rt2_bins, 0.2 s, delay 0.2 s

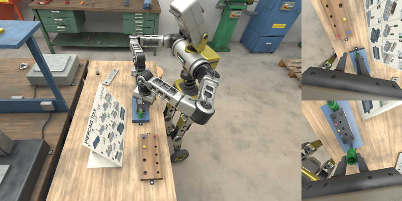R 363 -55 183, 0 0 -100, 91 -42 0, 31. L 419 219 244, 0 1 -100, 70 -71 0, 29. Base. Camera 607 769 921, -26 -64 -73, -95 32 5

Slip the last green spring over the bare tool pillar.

0 128 128 125 128 128 128 254 128 128 128 128 128 128 189 128 128 128
